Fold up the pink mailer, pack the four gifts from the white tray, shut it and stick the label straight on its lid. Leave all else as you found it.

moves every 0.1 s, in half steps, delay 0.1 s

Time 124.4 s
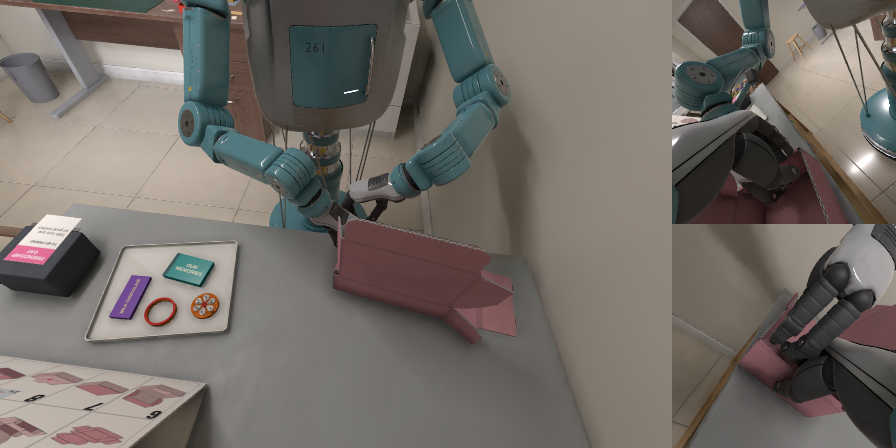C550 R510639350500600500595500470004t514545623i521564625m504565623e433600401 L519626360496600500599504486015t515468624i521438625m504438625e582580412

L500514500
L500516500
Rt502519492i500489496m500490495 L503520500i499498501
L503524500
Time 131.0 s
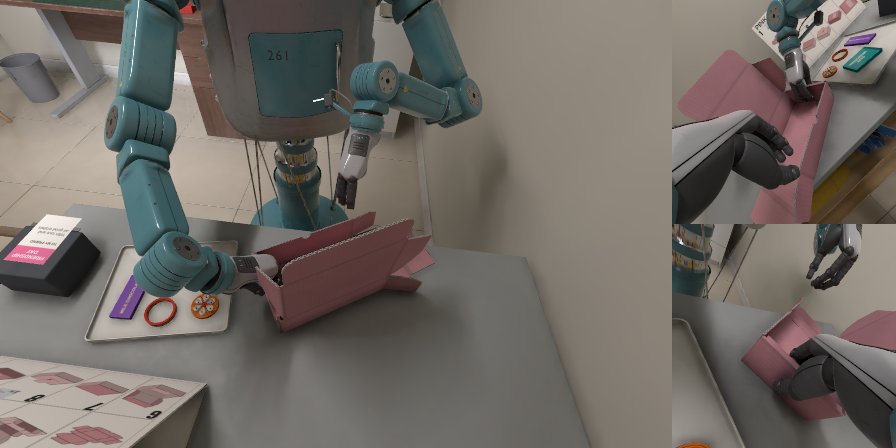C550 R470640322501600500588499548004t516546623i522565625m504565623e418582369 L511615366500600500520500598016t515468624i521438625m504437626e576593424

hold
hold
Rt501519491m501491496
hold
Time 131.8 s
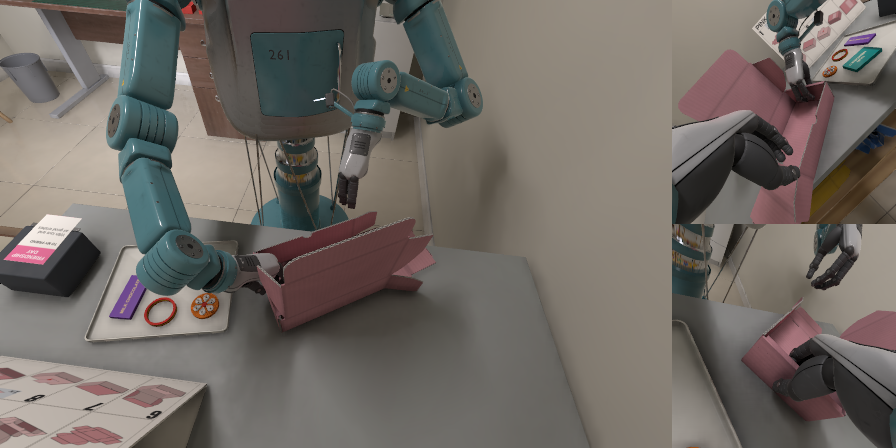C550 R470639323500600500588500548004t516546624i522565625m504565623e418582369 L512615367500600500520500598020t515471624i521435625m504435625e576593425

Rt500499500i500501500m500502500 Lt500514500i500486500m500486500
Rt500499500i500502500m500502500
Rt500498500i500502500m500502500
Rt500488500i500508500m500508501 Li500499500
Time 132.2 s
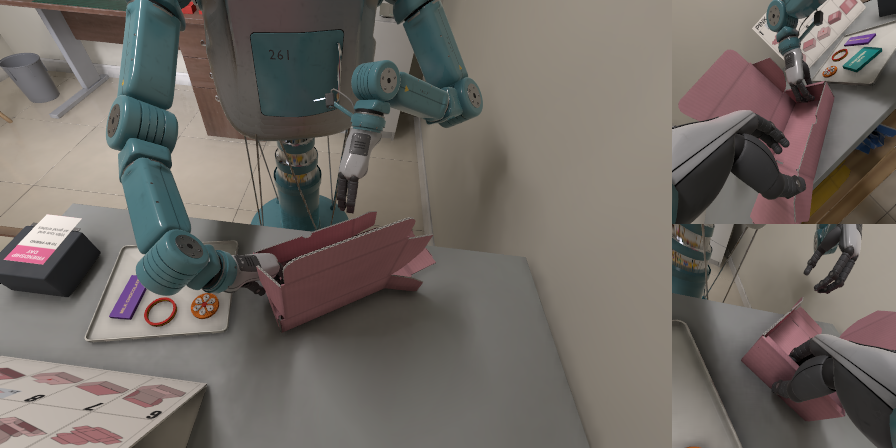C550 R470639323500600500588500548009t516543624i522568625m504567624e418582369 L512615367500600500520500598050t515485624i521420625m504420625e576593425

Rt500480500i500513500m500514501
Rt500477500i499517500m500517501
Rt499474500i499518500m500519501
Rt499477500i499518500m500519500
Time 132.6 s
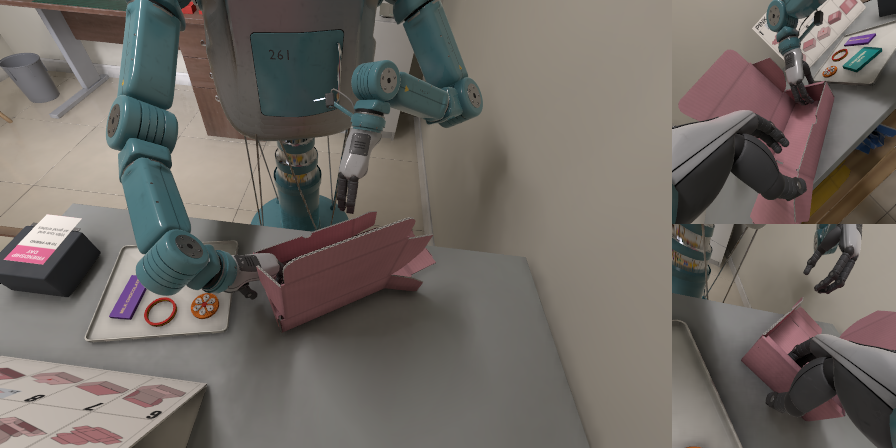C550 R470639323500600500588500548045t516523624i521583625m504583625e418582369 L512615367500600500520500598052t515487624i521420625m504419625e576593425

Ri500510500m500512500
Rt500492500i500503500m500504500
Ri500497500m500498500
R500482500i500496500m500496500
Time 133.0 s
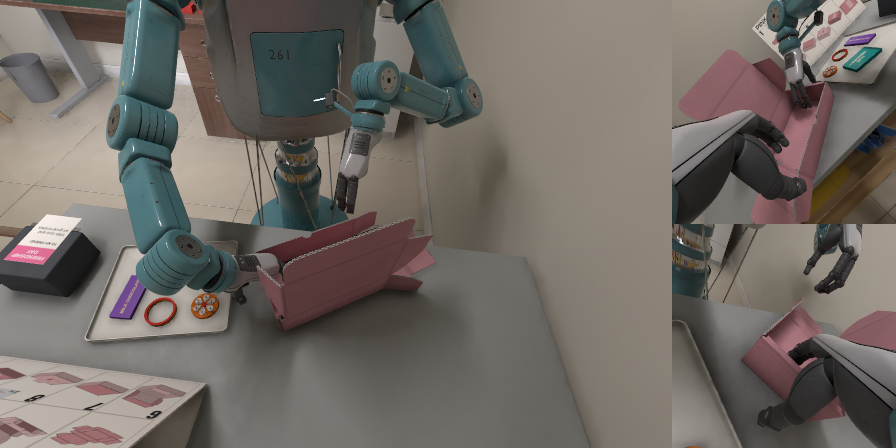C550 R470639323500600500588500548078t515504625i521596625m504597625e418582369 L512615367500600500520500598052t515487624i521420625m504419625e576593425

R500440500i500496500m500496500
R501412501500506500500i500497500m500496500
R511424506500520500500m500497500
R517452508501534499500 L504502504499506499500
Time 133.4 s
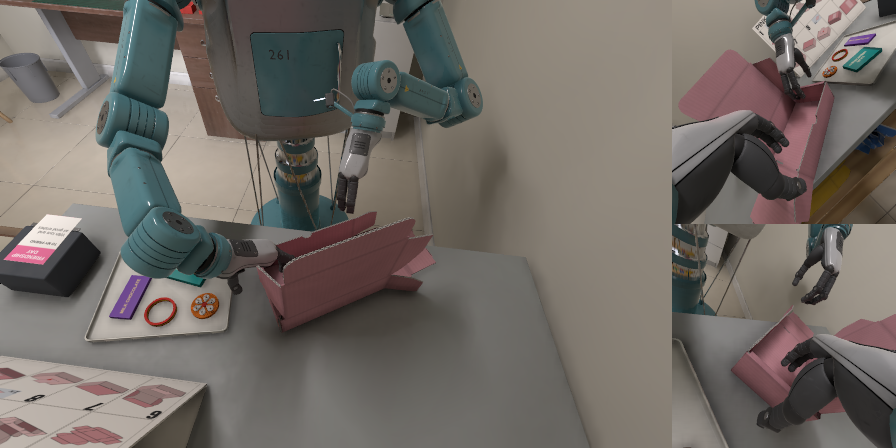C550 R471627323500600499589500545074t515503625i521591625m504592625e415581369 L512615367500600500520500598052t515487624i521420625m504419625e576593425

R521476510503540500500 L513508513494518494500
R520488508501540501500 L521512521490530493500
R521496510500538500500 L524514524489534492500
R518498510499540499500 L523514522489534492500
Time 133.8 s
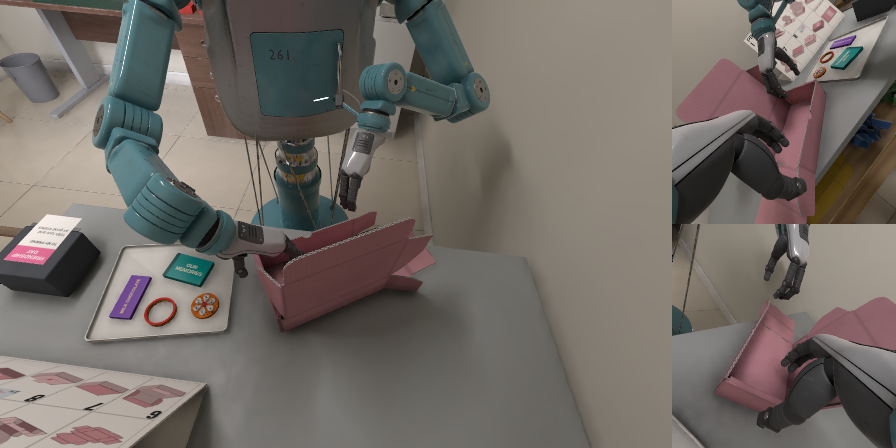C550 R475622325499600500598501518073t515503625i521591625m504591625e410585372 L515617369503600495535504594052t515487624i521420625m504419625e581592428

R518500510501540499500 L523514520489534492500
R520500508501540499500 L524512521489536492500
R521502507500540500500 L524512521489536492500
R521504510500538500500 L523514520489534492500
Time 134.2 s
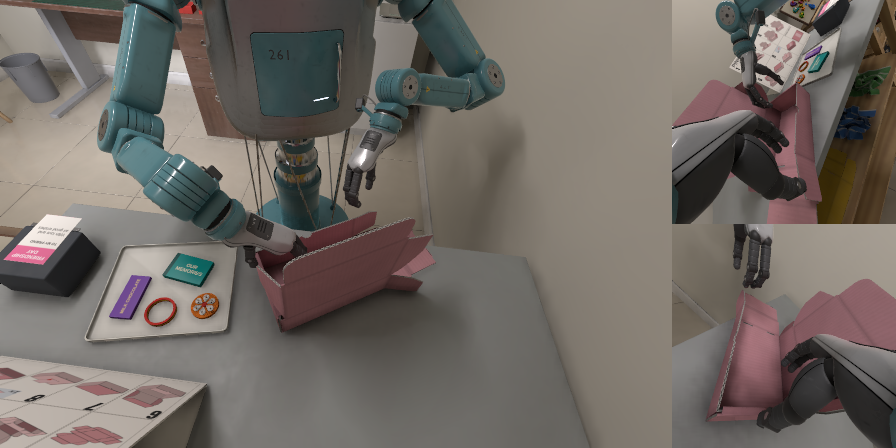C550 R479622327500600500599500489073t515503625i521591625m504591625e407589376 L520619374507599485558508581052t515487624i521420625m504419625e591587437

R521506510500538500500 L524514518489534492500
R521514507500540500500 L524512518490534490500
R524530504500540500500 L523512517489534492500
R525554500501536501500 L523512517489534492500
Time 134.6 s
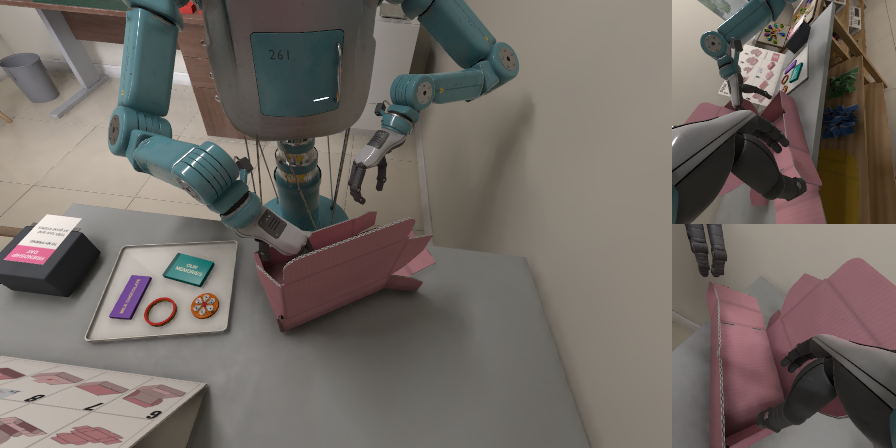C550 R484624329500600500592500461073t515503625i521591625m504591625e408594380 L525622377509596475577509564052t515487624i521420625m504419625e598580444

R527582493501530501500 L524512518489534492500
R523592488500520503500 L520510514491530492500
R514576489499510501500 L510506507496516496500
R504554493
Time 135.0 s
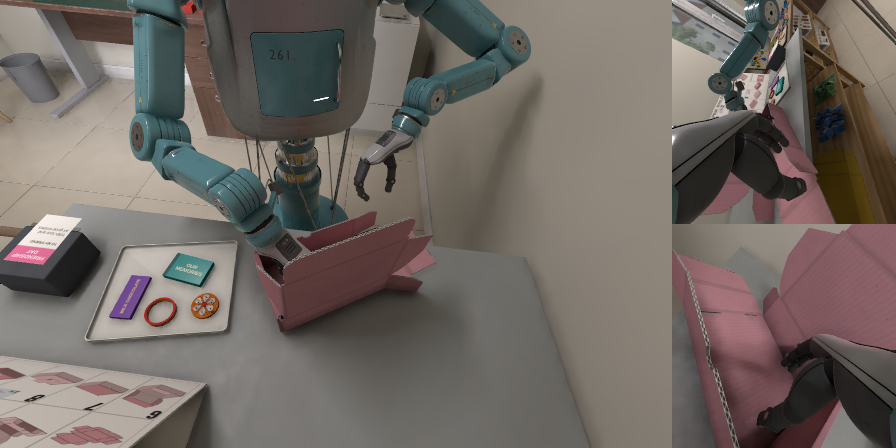C550 R489640327498600501583502444073t515503625i521591625m504591625e414599385 L529624380508594465589509544052t515487624i521420625m504419625e604573449

R500536497
R497530500
R496530501
Rm500503501
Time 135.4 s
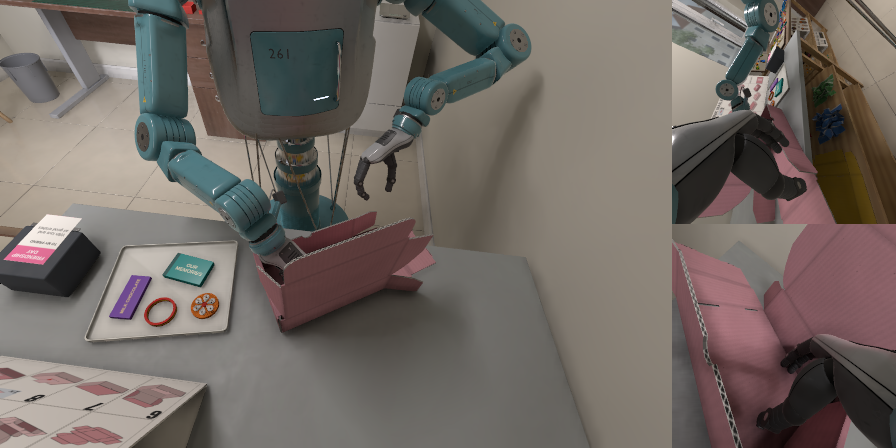C550 R490643326500600499583499444072t515502624i521589625m504588625e416600386 L529624381508593465589509544052t515487624i521420625m504419625e604573450

Ri500502500m500504501
Rt501502500i500503500
Rm500505501
Rm500506501
R494530503504500504500i500504500 L501502496
Rt501503500m500507501 L503502494
hold
Rm500507501
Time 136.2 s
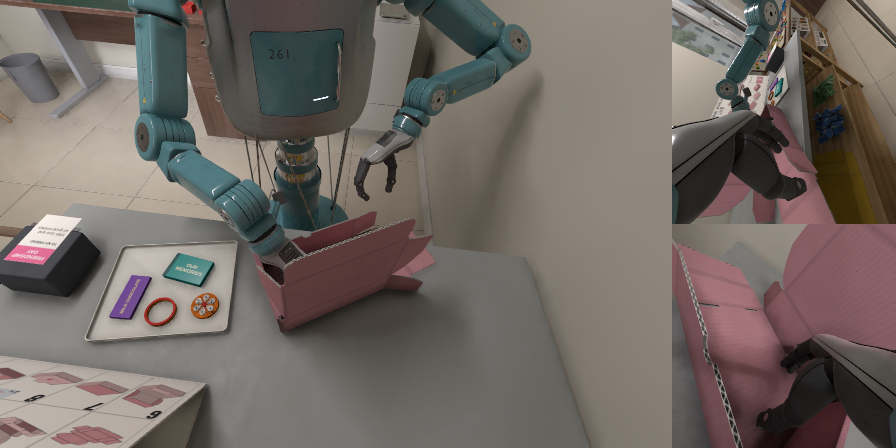C550 R490643326501600499583499444072t515502624i521589626m504589625e416600386 L529624380508594465589509544052t515487624i521420625m504419625e604573450

Ri500504499m500508501
Rt501503501i500505499
L501528496
Ri500500501m499509502 L501562496
Rt501504501i500497501 L501584496
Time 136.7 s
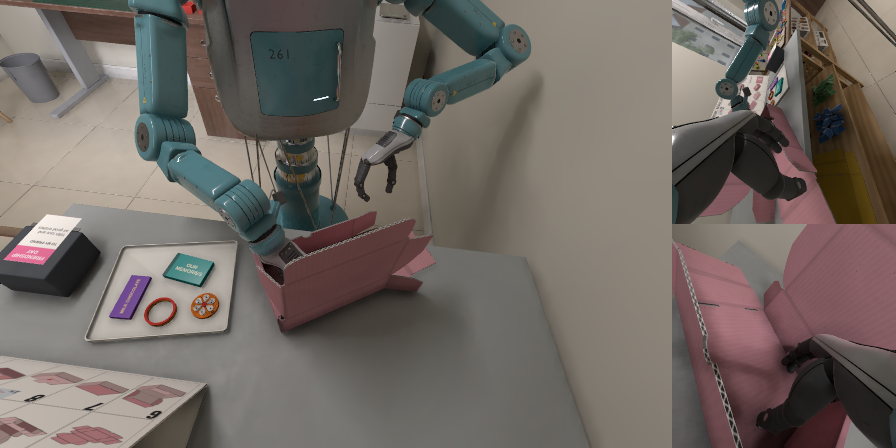C550 R490643326500600499583500444074t515502624i521594625m505589625e416600386 L529626380508593465589509544052t515487624i521420625m504419625e603574450

Rm499510502 L503586494
L517560474
Ri500498500m499511502 L532524445
L530500423506496503500
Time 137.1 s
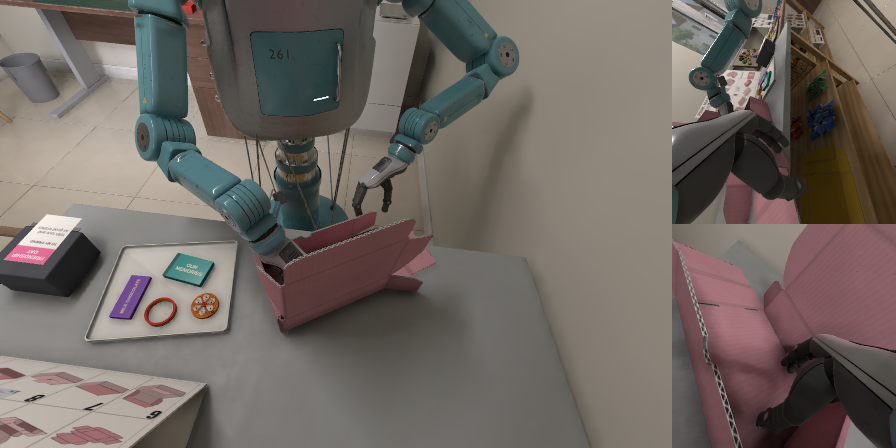C550 R490643326500600499583500444073t515502625i521592626m504589625e416600386 L530642378508594466589509544052t515487624i521420625m504419625e600579450

Rm499512501 L516494418516492507500
Rt501504500m499512501 L501492428523488511500m500501500e484488431
L487490442527484515500
Rm499512501 L476492456530482518500
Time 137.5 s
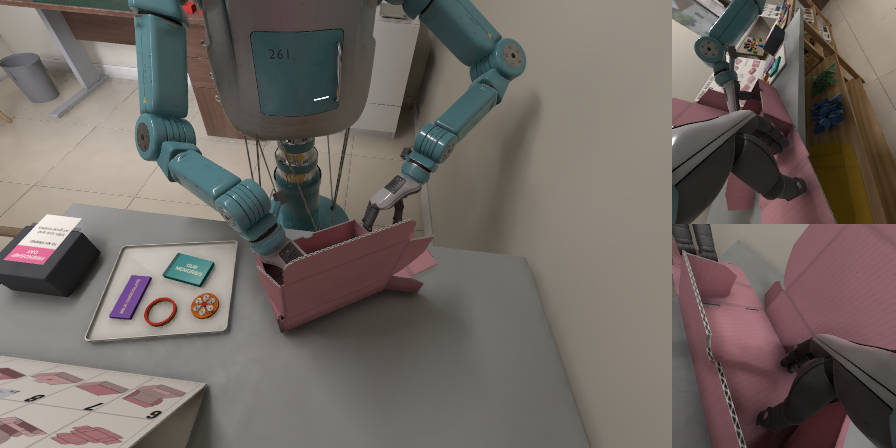C550 R490643326500600499583500444072t515503625i521591626m504589625e416600386 L534641364505597474587509549052t515487624i521420625m504420625e599577438

Rm499513501 L470492465530484521500m500499501
L464496471530484521500
L459498476530486521500m500499500
L450500488527486521500
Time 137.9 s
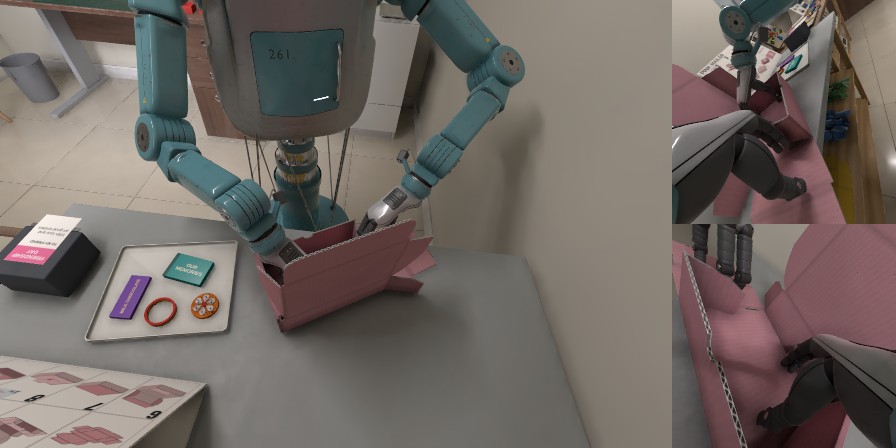C550 R490643326500600499583500444072t515503624i521591626m504590625e416600386 L528639357492600495579509561052t515487624i521420625m504420626e593578428

Rm499514501 L446500498524488521500
L449502509516492515500
L456504516507496507500
Rt500503500m500514501 L472504512i501499500
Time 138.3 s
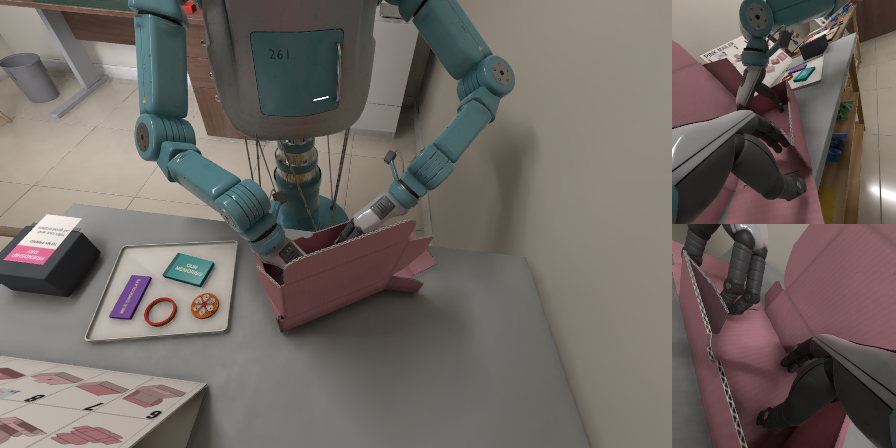C550 R490643326500600499583500444072t515503624i521591626m504590625e416600386 L516639357478597511572509569052t515487624i521420625m504419625e588581423

L490500502
Ri500500499 L513488493499500499500
Rm500514501 L534470480494500494500
L537456480489500489500i501498500
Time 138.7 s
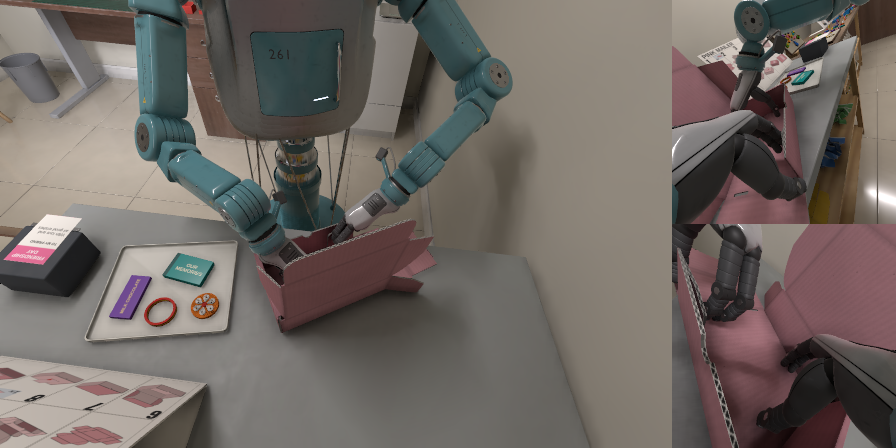C550 R490643326500600499583499444073t515503624i521590625m504591625e416600386 L514638358478597511571509569052t515487624i521420625m504419625e587581423

Rt500503501i500500501m499513502 L523454491484498485500
Ri500500501 L510454498481498482500i500499500
L506456500481498482500e517474500
L506468497487498487500i500501500e511480500
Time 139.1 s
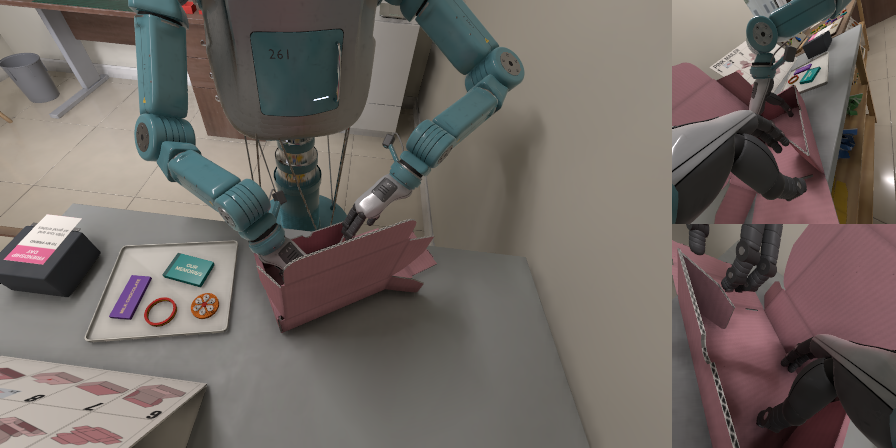C550 R490643326500600499583499444073t515503625i521591625m504591625e416600386 L519628356488599500572509569053t515487624i522418625m504419625e592576424

hold
L503500497499500499500i499501500
Rt500502500m499513501
hold
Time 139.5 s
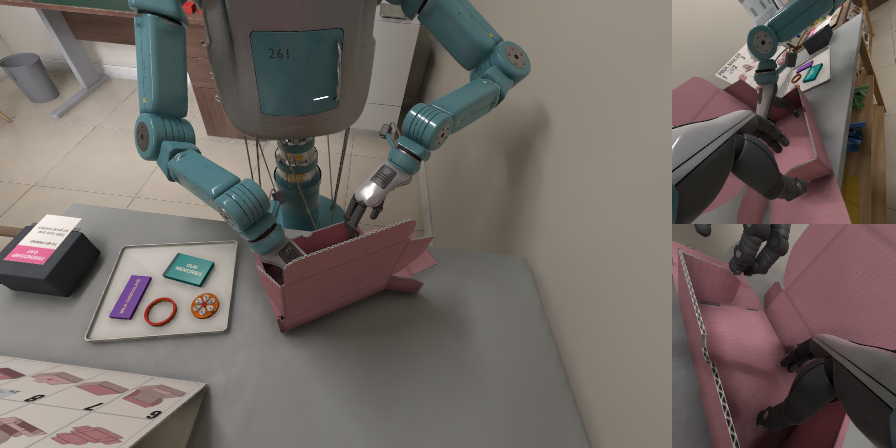C550 R490643326500600499583499444072t515503625i521591626m504591626e416600386 L520624356494600494572509569052t515487624i522419625m504419625e593574424

hold
hold
L501504496
hold
Rm499513500
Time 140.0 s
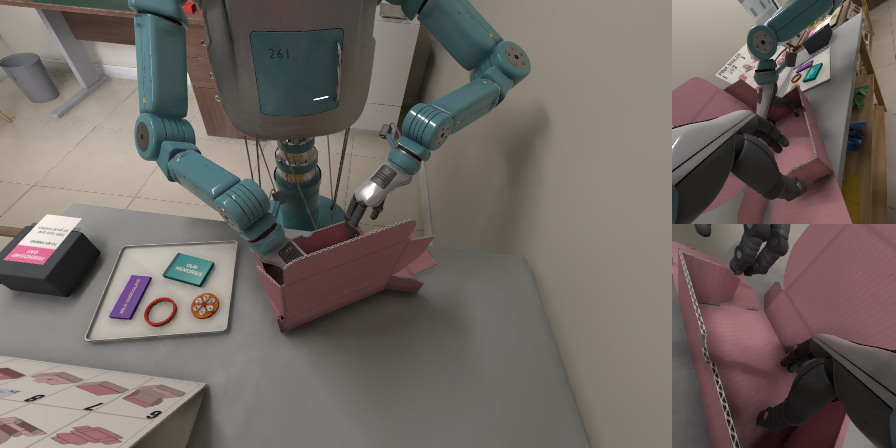C550 R490643326501600499583499444072t515503625i521591626m504591626e416600386 L520624356494600493572509569052t515487624i521419625m504419625e593574424

Rt499502500
hold
hold
Le497508500
Rm500511501 Le489530509
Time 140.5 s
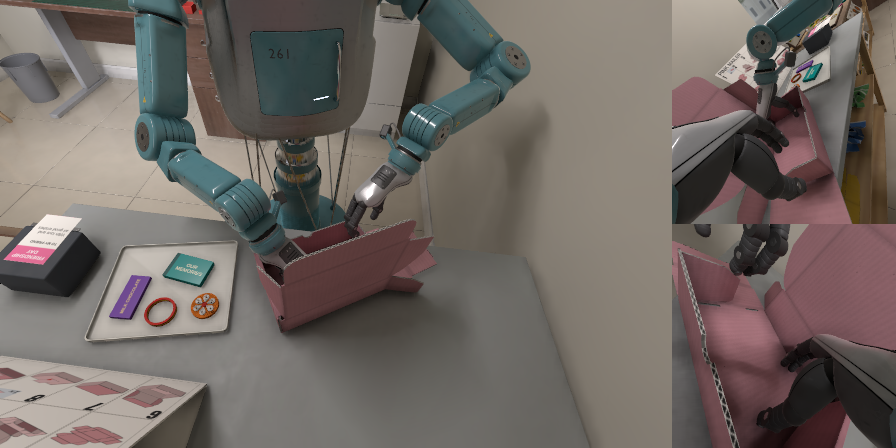C550 R490643326500600499583499444073t515503624i521591626m504593625e416600386 L520624356494600493572509569052t515487624i521419625m504419625e593574424

Rm500510501 Le479548519
Le472556523
Le468556522
Rm500509501 Le463556520
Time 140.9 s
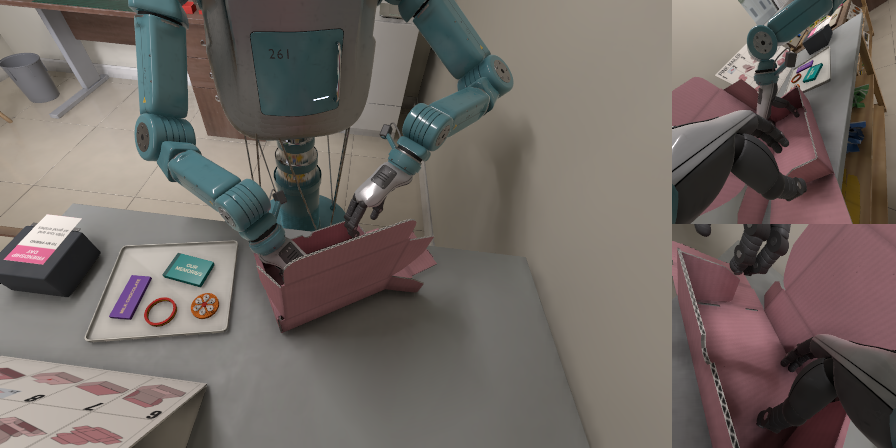C550 R490643326500600499583499443073t515503624i521591626m504593625e416600386 L520624356494600494572509569052t515487624i521419625m504419625e590582428

Le458554520
Le452554517
Le446552518
Rm500508502 Le446548515
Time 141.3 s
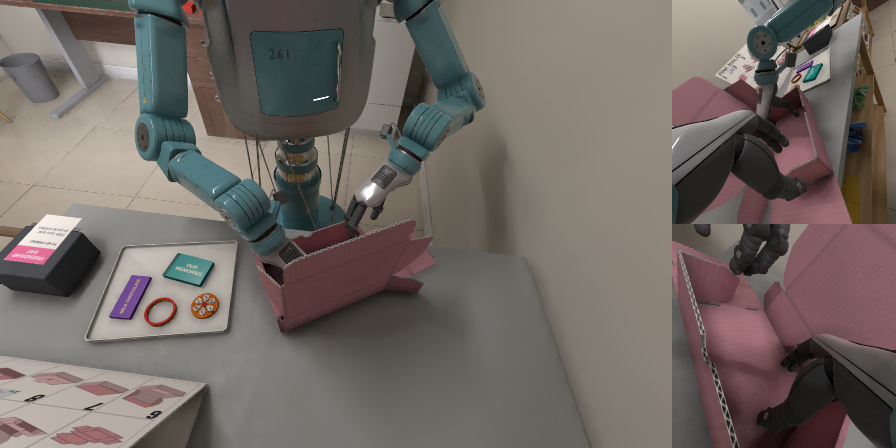C550 R490643326500600499582499443073t515503624i521591626m504592625e416600386 L520624356493600494572509569052t515487624i521419625m504419625e581593432

hold
Le484510502
hold
Rm500508501
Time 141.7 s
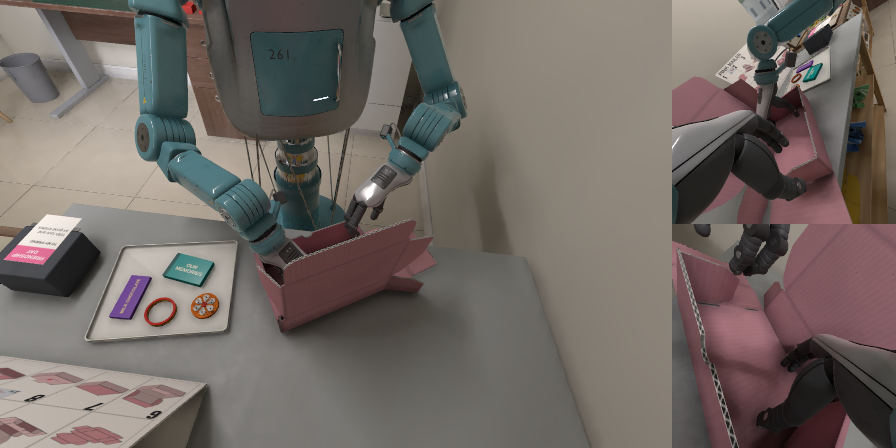C550 R490643326501600499582499443074t515502624i521591626m504592625e416600386 L520624356494600494572509569052t515487624i521419625m504419625e574600434

hold
Rm499507501 L514504497
L555504501499500501500
L593506505499500504500
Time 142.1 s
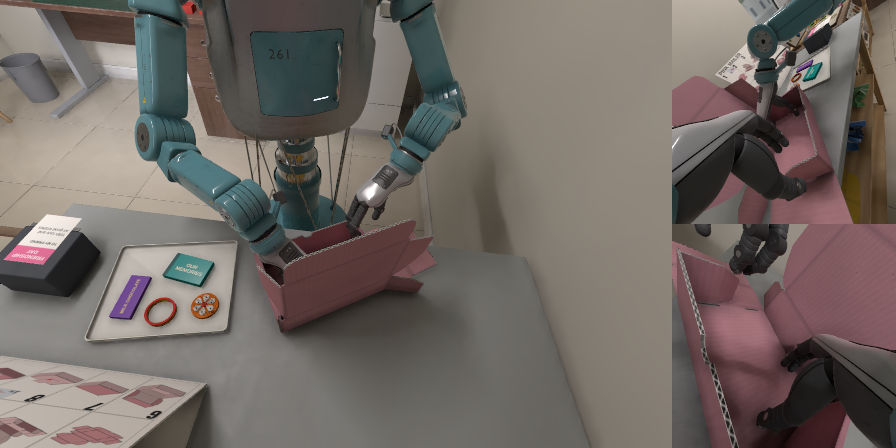C550 R490643326501600499582499443074t515502624i521591626m504592625e416600386 L522624356494600493572509569052t515487624i521419625m504419625e574600434

L612506506497502506500
L610508502497500503500
Rm500506502 L603516489499496501500
L592528475500492500500
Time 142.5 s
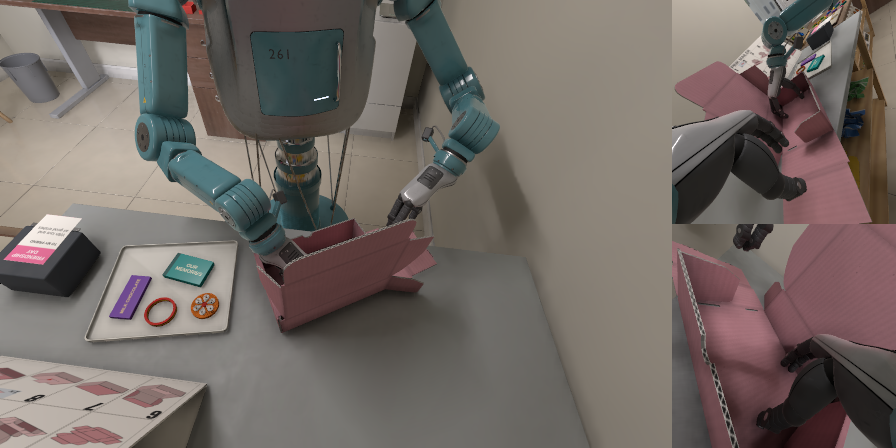C550 R490643326501600499583499444074t515502624i521591626m504592625e416600386 L545625358491599491571513569052t515487624i521419625m504419625e585595443

L574546453501486499500
Rm500506501 L554556433503482497500
Rt500504501 L533552418504480496500
L515544411507482496500
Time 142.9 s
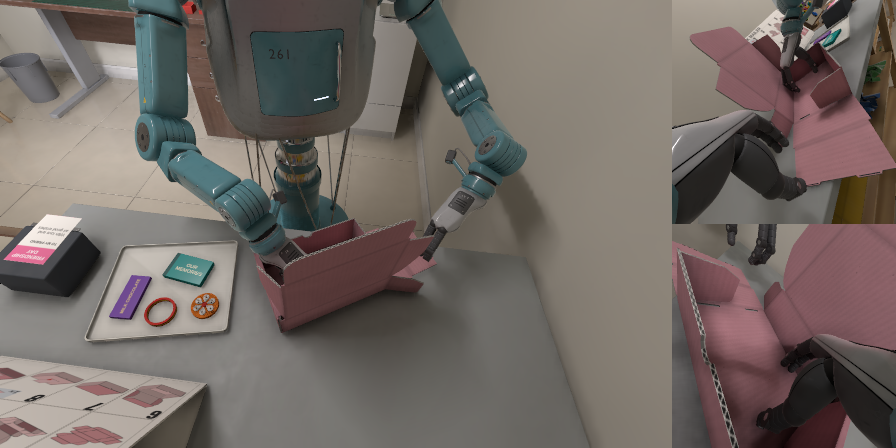C550 R490643326501600499583499444074t515502624i521591626m504592625e416600386 L559635347492599491564511576052t515487624i521419625m504419625e585594440

Rm500505501 L491534410507486499500
Rt500502500 L470526423510490504500
Rt500504500i500498500m500500501 L457516452514496514500
Rt500508500i500496500m500498500 L456510488517500520500
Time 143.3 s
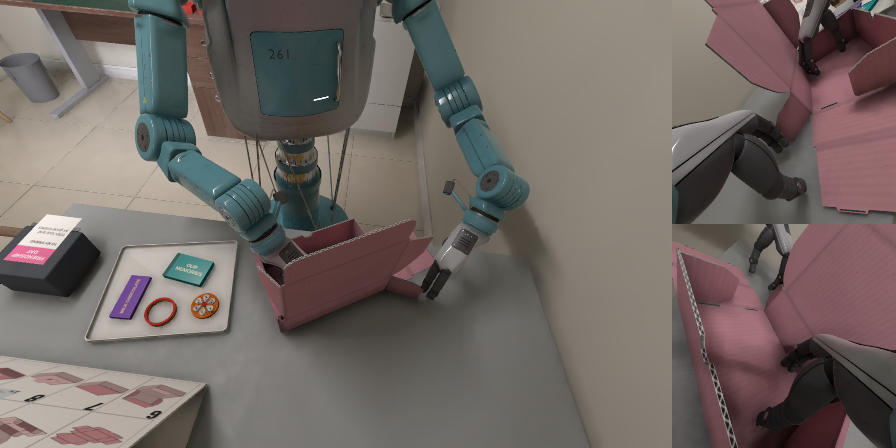C550 R490643326500600499583499444074t515502625i521591626m504592625e416600386 L557641332491600498557507582052t515487624i521420625m504419625e576592423

Rt500509500i500495500m500497500 L471506524514498517500i501500500
Rt500508500i500497500 L481506551513492513500m501500500
Rt501506500i500499500 L475506560510480510500m502500500
Rt502505501i500501500m500499500 L462506556507472510500
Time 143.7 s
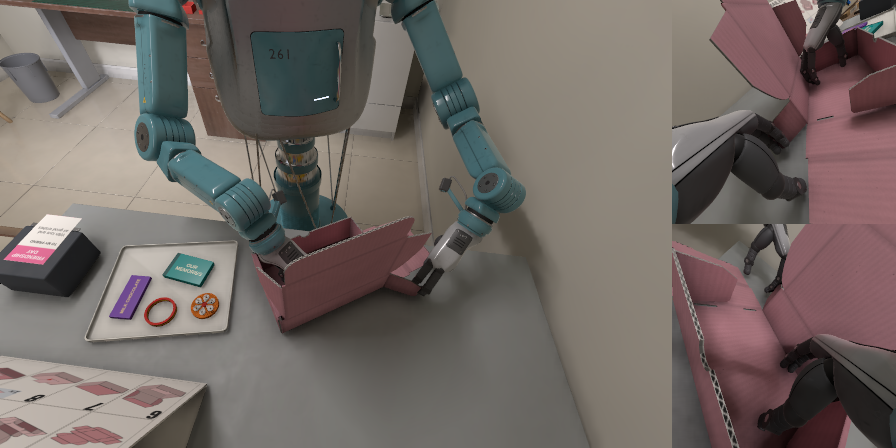C550 R490643326500600498583499444071t512502624i521587625m505590625e416600386 L553641338479598505550506586051t515487624i521420625m501421625e575593423

L448506550504470513500
Rt504504501i500503500 L437504544499476513500
Rt504503500i500504500 L425502536489490509500m505495501
Rm500503500 L421500526482508502500m506492502
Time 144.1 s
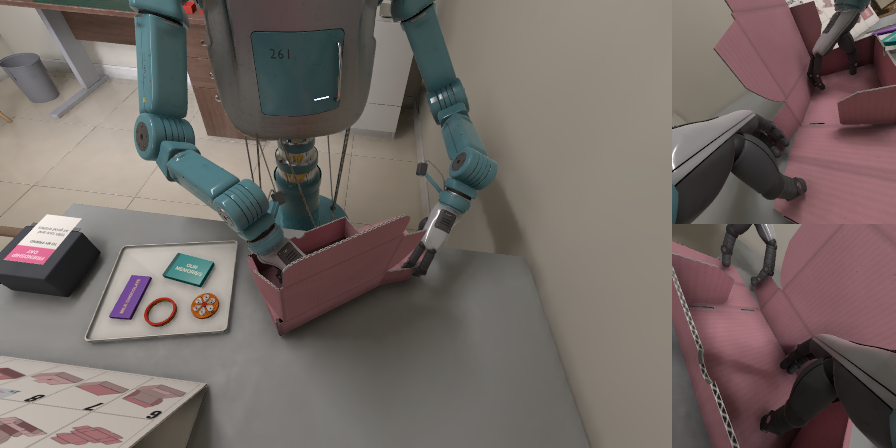C550 R489643325500600498583499444070t510501624i520586625m504586625e415600386 L546641347472596498528510596048t515487624i522420625m500428623e576600439

L431500511477522497500m506488503
Rt505503501 L459500499476528490500i499500500m504489502
L473500493477530486500m503488502
L479498490479530485500
